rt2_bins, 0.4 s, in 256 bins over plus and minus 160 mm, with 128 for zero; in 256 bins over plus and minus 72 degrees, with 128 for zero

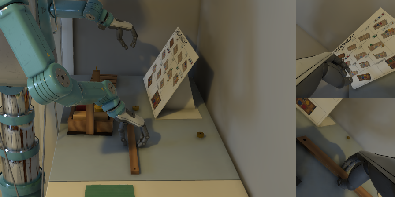R 414 -123 18, -1 0 -100, 100 1 -1, 34, tips 15 22 124, 24 71 126, 6 72 126. L 416 370 214, 28 9 -96, -92 -27 -29, 13, tips 15 -33 124, 24 -61 125, 6 -61 125. Base. Camera 325 -1461 800, 9 91 -41, 100 -8 5

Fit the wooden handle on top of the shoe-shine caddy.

0 128 128 127 128 128 128 183 128 131 129 128 123 128 128 125 128 128 128 128 128 128 128 221 128 128 128 128 128 128 128 128 128 128 128 128
